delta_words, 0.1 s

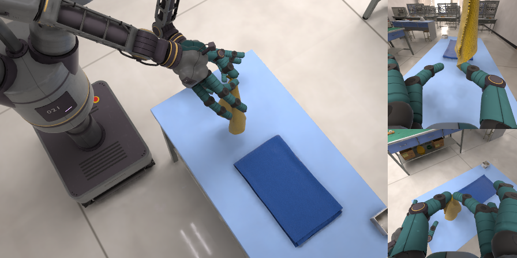R 80 1147 653, 79 62 1, 1 0 -100, 1, tips 0 -17 232, 37 128 230, 0 13 234, -37 128 230. L 29 1442 798, 67 18 -72, -74 0 -68, 50, tips 0 40 232, 37 -161 210, 0 -38 235, -37 -164 206. Camera 2396, -4 93 37, 100 5 0

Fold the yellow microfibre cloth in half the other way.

R right 0 close 1t500504499i500500500m500493497r500500500 L right 17 down 5 near 19 tipaway 0 open 5t500502500i500496496m500498500r500500500
